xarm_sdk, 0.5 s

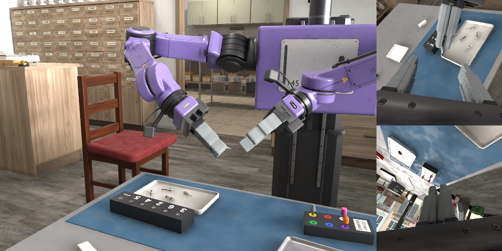R 455 -202 131, 12 75 -65, -78 -34 -53, 6. L 425 -138 147, 55 -65 -52, -82 -31 -48, 70. Camera 1156 -46 347, -93 -30 -22, -30 95 0
right.set_servo_cartesian([454.8, -202.0, 130.9, -140.9, 32.8, -42.8])
right.set_gripper_position(52)
left.set_servo_cartesian([425.1, -137.5, 147.0, -137.1, -44.7, -102.6])
left.set_gripper_position(633)

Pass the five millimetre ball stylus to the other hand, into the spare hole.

right.set_servo_cartesian([476.1, -282.7, 113.8, -135.6, -1.0, -29.0])
right.set_gripper_position(4)
left.set_servo_cartesian([446.8, -112.3, 152.0, -145.8, -53.7, -102.6])
